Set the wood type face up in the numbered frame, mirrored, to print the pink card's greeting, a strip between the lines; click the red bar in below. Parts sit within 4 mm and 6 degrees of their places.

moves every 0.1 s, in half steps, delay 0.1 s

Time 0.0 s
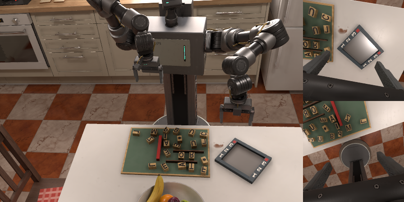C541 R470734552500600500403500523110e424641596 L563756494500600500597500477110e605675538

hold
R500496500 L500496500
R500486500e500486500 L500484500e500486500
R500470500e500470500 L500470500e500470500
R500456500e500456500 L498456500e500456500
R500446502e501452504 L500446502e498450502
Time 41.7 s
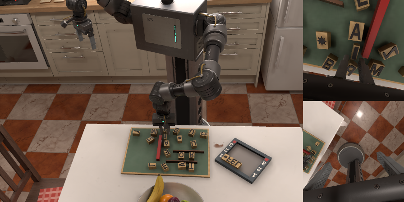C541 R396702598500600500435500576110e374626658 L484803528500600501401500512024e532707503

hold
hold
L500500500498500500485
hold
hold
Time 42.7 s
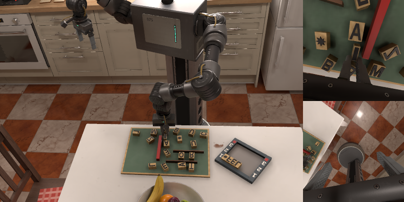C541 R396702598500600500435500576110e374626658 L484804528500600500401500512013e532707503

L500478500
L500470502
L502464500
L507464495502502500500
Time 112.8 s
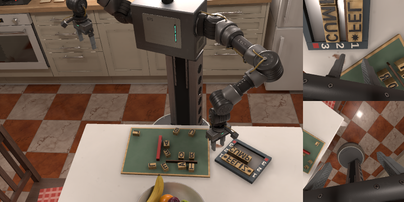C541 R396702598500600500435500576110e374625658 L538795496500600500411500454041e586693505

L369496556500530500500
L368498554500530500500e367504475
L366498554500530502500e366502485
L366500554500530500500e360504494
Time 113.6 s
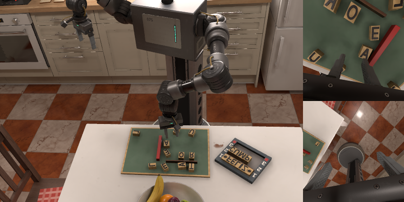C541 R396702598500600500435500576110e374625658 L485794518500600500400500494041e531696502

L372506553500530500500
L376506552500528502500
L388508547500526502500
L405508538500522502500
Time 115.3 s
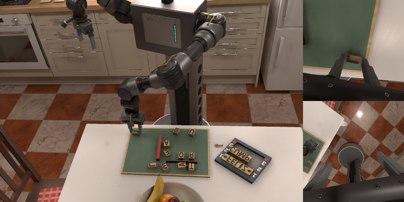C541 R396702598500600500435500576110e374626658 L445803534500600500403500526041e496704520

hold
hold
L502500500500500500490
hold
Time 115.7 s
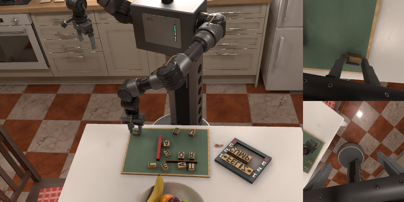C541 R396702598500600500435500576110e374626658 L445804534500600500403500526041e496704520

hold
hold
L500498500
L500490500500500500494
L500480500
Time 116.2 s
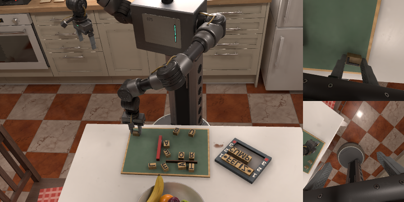C541 R396702598500600500435500576110e374626658 L445803534500600500403500526035e497704520

L500470500
L502464500
L508464497500498500500e505470491
L515470494500496500500
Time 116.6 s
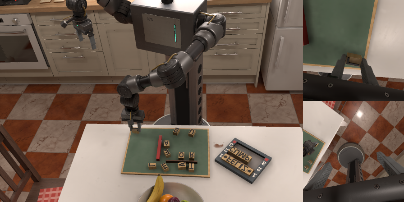C541 R396702598500600500435500576110e374626658 L446797534500600500403500525035e498699519

L534480485500492500500
L555488478502488500500
L578492466502484500500
L597492458500480500500
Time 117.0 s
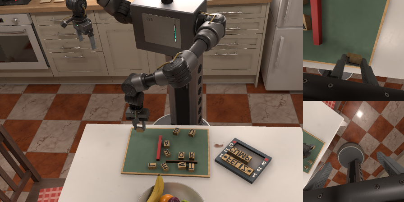C541 R396702598500600500435500576110e374626658 L456794530500600500402500518035e507696512

L612492451500476498500
L622494448500472498500e614490453
Re500498500 L624494448502472500500e621486460
L626496447502472500500
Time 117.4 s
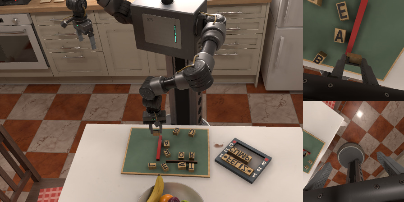C541 R396702598500600500435500576110e374626658 L479792520500600500400500500035e530694503

L624496448500474500500
L626500447500474498500
L624498448500474498500
L624500448500472500500e626492502
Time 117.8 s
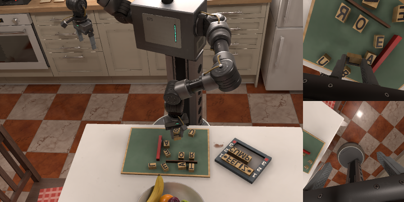C541 R396702598500600500435500576110e374625658 L504792509500600500402500481035e556693499

L624502448500472500500e625488510
L624502448500472500500
L626504447500474498500
L623504446500474498500
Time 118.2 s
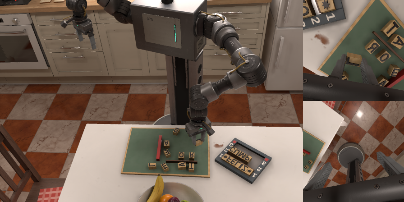C541 R396702598500600500435500576110e374625658 L529792498500600500407500463035e581692503

L621506446500472500500
L624508448500472500500
L626510447500472500500e581498541
L624508448498474498500
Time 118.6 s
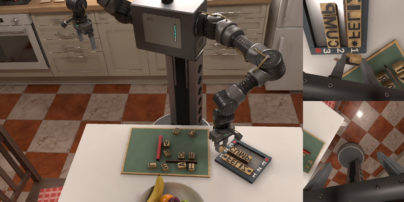C541 R396702598500600500435500576110e374625658 L554794487500600501416500446035e600693511

L618508448498474498500
L607510456500476498500
L588510463500480500500
L568510470500486500500
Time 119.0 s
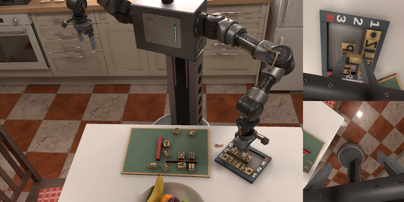C541 R396702598500600500435500576110e374625658 L576796478500600501426500432035e609694517

L543508479498490500500
L527506488498494498500
L512504496
hold
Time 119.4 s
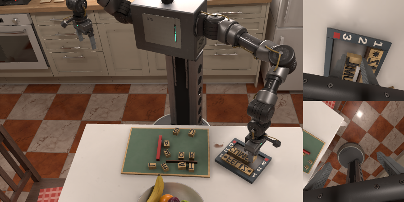C541 R396702598500600500435500576110e374625658 L582797475500600500430500429035e611695518

L500500500
hold
hold
L498510500
L498522500
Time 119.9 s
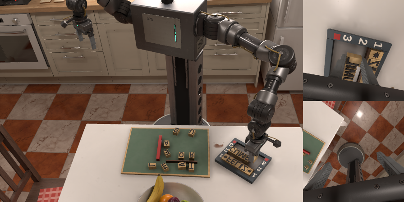C541 R396702598500600500435500576110e374625658 L582798475500600500430500429035e611695518

L500528500
L500528500
L498522502
L497516505
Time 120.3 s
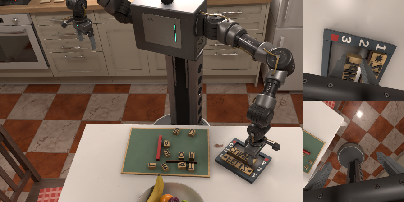C541 R396702598500600500435500576110e374625658 L582803475500600500430500429035e609698517

L496508503
L498504502
L498502500
hold
hold
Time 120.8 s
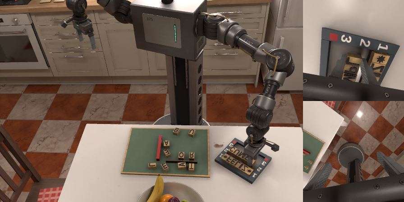C541 R396702598500600500435500576110e374625658 L582804475501600500430500429035e609698516

L500502502502500502510
L500502502502500500506
L500502500500500500500
hold
L500492500
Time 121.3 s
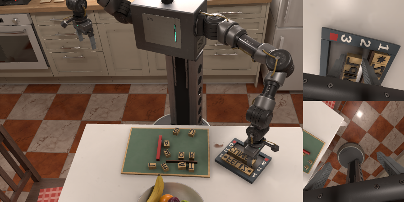C541 R396702598500600500435500576110e374625658 L582805475500600500430500429041e609698516

L500480502
L496470501e504482499
L490468499500496500500
L474472500500490500500
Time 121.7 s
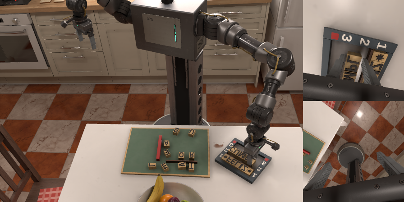C541 R396702598500600500435500576110e374625658 L581801476500600500430500429041e610695517

L456480502502484500500
L431486500500478500500
L409488501500470500500
L393490501500464500500
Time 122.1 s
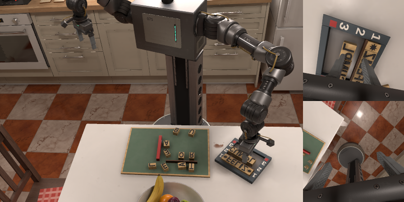C541 R396702598500600500435500576110e374625658 L571797476500600500439500421041e604695513

L383490501500460500500
L375492500500456500500e413498458
L373492500500456500500e405500459
L375494500500456500500
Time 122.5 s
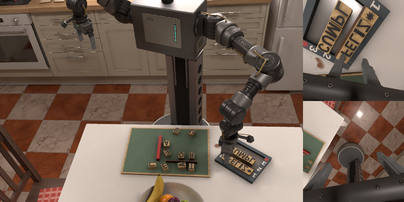C541 R396702598500600500435500576110e374625658 L547795476500600500464500407041e588695505

L373496502502456500500
L373498502500456502500
L375502502500456500500
L377504502500456500500
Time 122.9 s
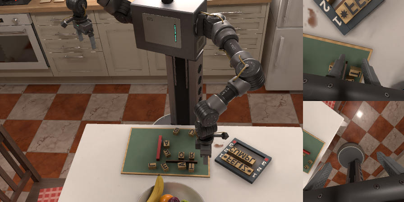C541 R396702598500600500435500576110e374625658 L522794476500600500494500400041e567699500

L373504502500456500500
L377506502500458500500e383514503
L383508501498460500500e388514510
L401510500498466500500e401516514
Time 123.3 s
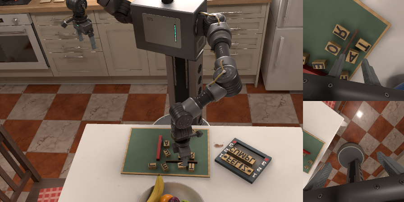C541 R396702598500600500435500576110e374625658 L497796477501600501524500403041e543702501

L419510502500472500500e416516518
L443510500500480500500
L465510499500488500500
L482508499498494502500
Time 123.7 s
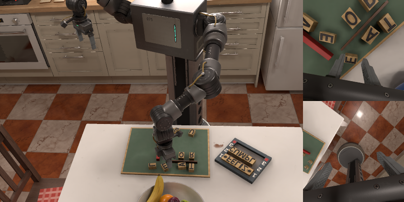C541 R396702598500600500435500576110e374625658 L482798477501600501542500409041e529705504

hold
L500500500
L502500502500500500500
L500500500
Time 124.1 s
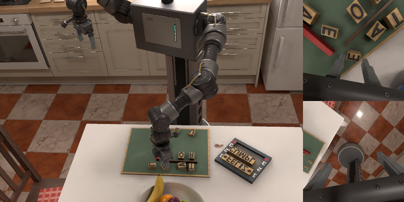C541 R396702598500600500435500576110e374625658 L480798477500600500543500410041e529705504

hold
hold
L500512500
L500524500
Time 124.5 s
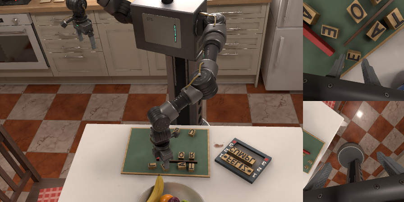C541 R396702598500600500435500576110e374625658 L480799477500600500543500410041e529706504

L500528500
L500520500
L500512500
hold
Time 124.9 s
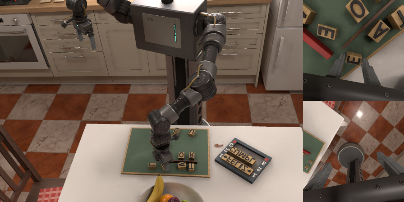C541 R396702598500600500435500576110e374625658 L480803477500600500543500410041e527709505

hold
hold
L500500500500500500490
hold
hold
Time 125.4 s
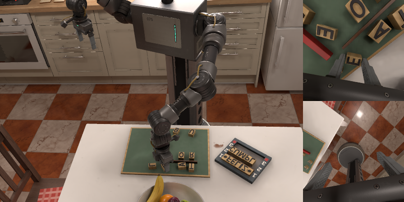C541 R396702598500600500435500576110e374625658 L480804477500600500543500410038e527709505

hold
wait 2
L500494500500500500494
L500484500
L502472500
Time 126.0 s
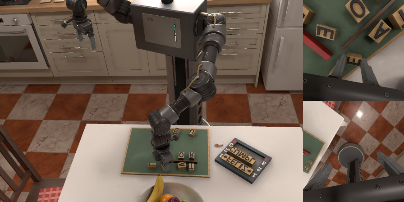C541 R396702598500600500435500576110e374625658 L480803477500600500543500410035e528708505

L502466502
L504464501
L510466499500502500500
L526472498500508500500e529464488
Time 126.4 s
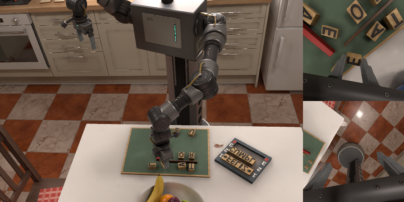C541 R396702598500600500435500576110e374625658 L481796477500600500543500410035e531704503

L546482497500516500500e546466485
L572488497502524500500e568470484
L594492496502532500500
L613492496500538500500
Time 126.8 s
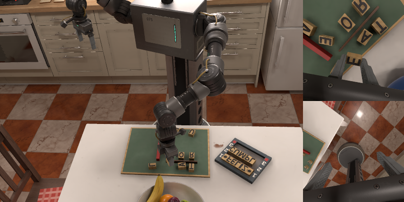C541 R396702598500600500435500576110e374625658 L491793476500600500531500405035e543698500

L624492494500542500500
L630494493500542500500
L633498495502542500500
L631498495500542500500
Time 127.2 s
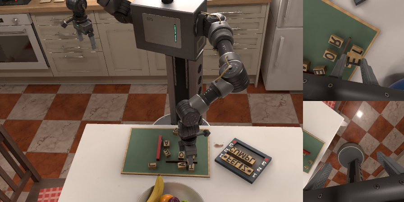C541 R396702598500600500435500576110e374625658 L516792475500600500503500400035e567695500

L632500493500544500500
L632502493500544500500
L633504495502544498500
L633506495500544498500
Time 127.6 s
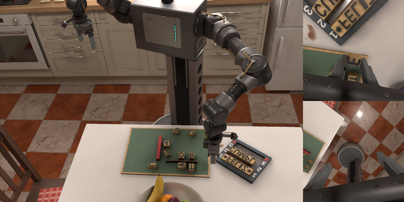C541 R396702598500600500435500576110e374625658 L543792473500600500473500404035e588693505

L632510493500544498500
L626510494500542500500
L620512494500540500500e562494537
L604512495500536500500e549500529
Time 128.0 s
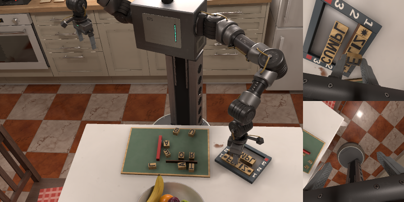C541 R396702598500600500435500576110e374625658 L569794472500600501446501416035e604693513

L584512496500530500500
L560510497500520500500
L538510498498512498500
L520508499498506498500
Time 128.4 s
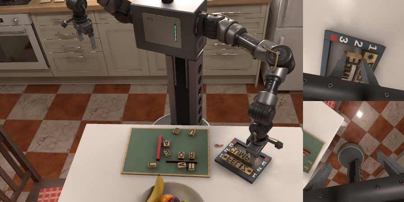C541 R396702598500600500435500576110e374625658 L584796471500600501431500427035e609694517

L508504501
hold
hold
hold
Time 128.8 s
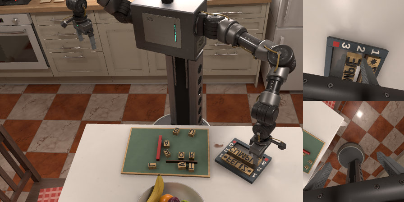C541 R396702598500600500435500576110e374625658 L586797471500600500430500429035e610694517

L498512500
L496522503
L497522505
L495514505500502500500
L496510503
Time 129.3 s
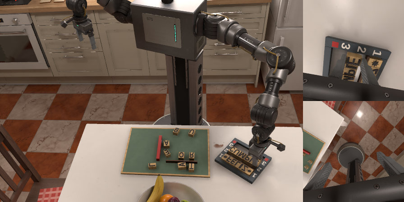C541 R396702598500600500435500576110e374625658 L586801472500600500430500429035e609695516

L498512502
L500516502
L500516500
L500512498
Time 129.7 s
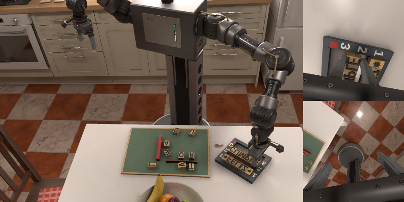C541 R396702598500600500435500576110e374625658 L585803472500600500429500429035e608697516

L502508500
hold
hold
hold
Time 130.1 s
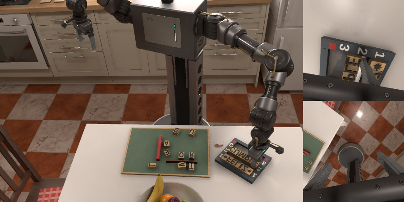C541 R396702598500600500435500576110e374625658 L585805472500600500429500429035e608697516

L500502500502500500510
L500502500500500500506
L500502500500500500500
hold
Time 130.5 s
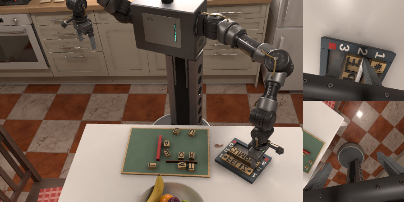C541 R396702598500600500435500576110e374625658 L585805472500600500429500429041e607698515

L500496500
L500486500
L498474500
L492466501500504500500
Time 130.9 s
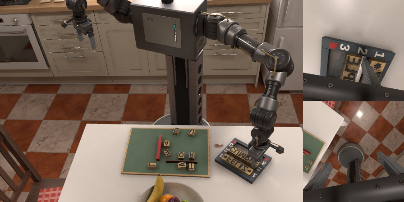C541 R396702598500600500435500576110e374625658 L585802472500600500429500429041e608696516

L484468502500512500500
L462474506500528500500
L440482507500546500500
L415486510500564500500
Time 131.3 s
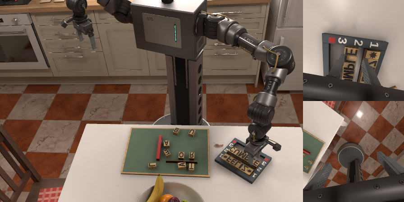C541 R396702598500600500435500576110e374625658 L579797473500600500418500443041e607694515

L395488513500580500500
L377488516500592500500
L369490517502598500500
L367494517502600500500
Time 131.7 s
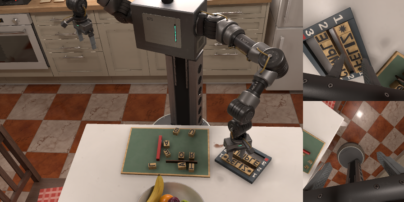C541 R396702598500600500435500576110e374625658 L555795476500600500400500500041e595692508

L367496517500602500500
L365498518500604502500
L367500517500602502500
L365502518500602500500
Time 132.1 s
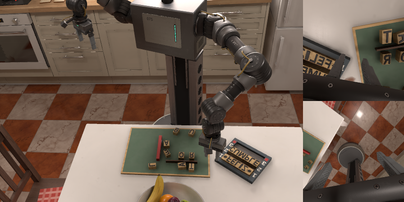C541 R396702598500600500435500576110e374625658 L529794479500600500425500566041e574691501

L367504517500600500500e372488484
L373508517500596500500e376492492
L385508515500588500500e391506500
L405510514500574500500e415520502
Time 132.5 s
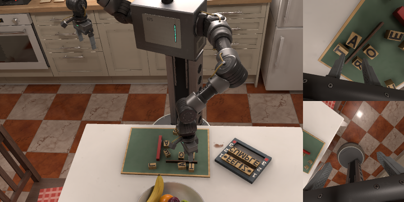C541 R396702598500600500435500576110e374626658 L503796483501600500482500598041e550690499

L427510511500558502500
L453512507500538502500
L470510502500522502500
hold
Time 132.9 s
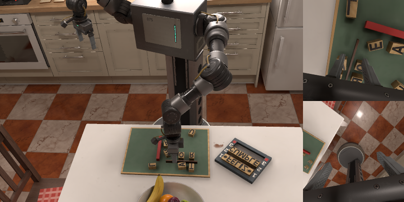C541 R396702598500600500435500576110e374626658 L492798485500600500513500599041e539693501

hold
hold
L500516500
L500532500
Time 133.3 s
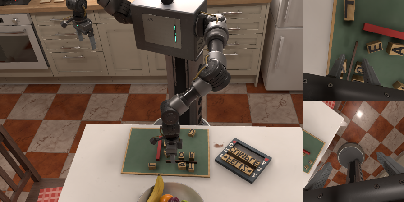C541 R396702598500600500435500576110e374626658 L491799484500600500513500599041e539693501

L500534502
L500522500
L502512500
hold
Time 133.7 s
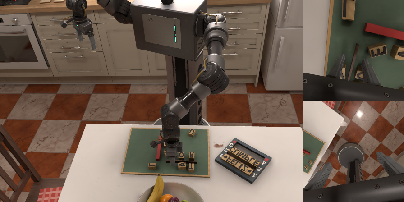C541 R396702598500600500435500576110e374626658 L491805484500600500513500599041e538697501

hold
hold
L500498500500500500460
hold
hold
